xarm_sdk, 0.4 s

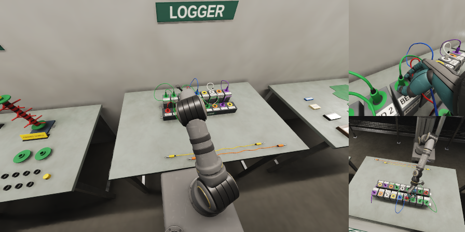R 695 -23 971, 58 40 -71, 56 -83 0, 14, tips 13 21 104, 12 60 105, 6 36 62. Base. Camera 16 147 1544, 63 -10 -77, -16 -99 0
arm.set_servo_cartesian([694.7, -23.1, 971.5, -180.0, -44.8, 34.3])
arm.set_gripper_position(152)
arm.move_thumb(12.7, 21.1, 104.4)
arm.move_index(12.2, 59.8, 105.1)
arm.move_middle(5.5, 36.4, 62.1)
base.move(0.0, 0.0, 0.0)

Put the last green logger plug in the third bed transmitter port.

arm.set_servo_cartesian([651.0, -51.1, 1035.7, -174.1, -42.0, 25.6])
arm.set_gripper_position(141)
arm.move_thumb(12.6, 21.3, 104.4)
arm.move_index(12.3, 57.7, 106.0)
arm.move_middle(4.7, 36.9, 62.0)
base.move(0.0, 0.1, 0.0)
